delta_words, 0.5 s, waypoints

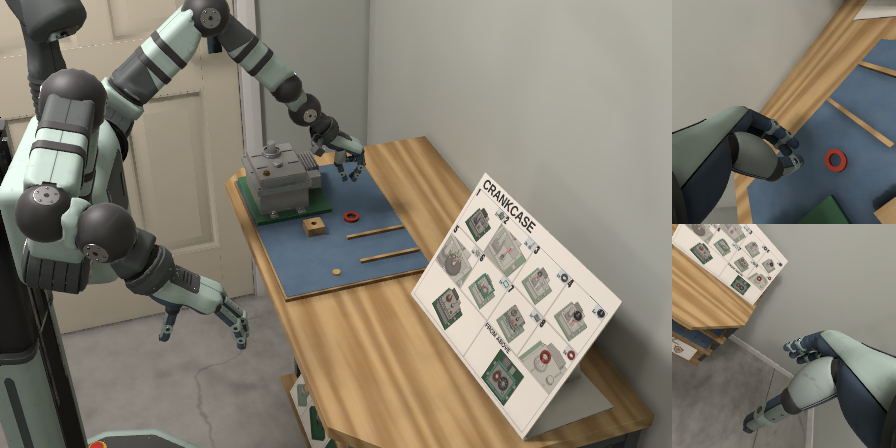R -175 785 846, 0 100 0, 100 0 6, 81, tips 13 -10 103, 18 89 104, 3 90 105, -11 90 102. L 28 1065 1660, 0 100 -1, -95 0 -31, 6, tips 13 -29 104, 20 -48 106, 6 -47 105, -8 -34 55. Base. Camera 1190, 0 58 81, 100 0 0

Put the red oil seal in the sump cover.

R left 2 tipaway 0 L right 1 down 23 near 3 tipaway 0 open 15t500507500i500489500m500490500r500500501 B500500500
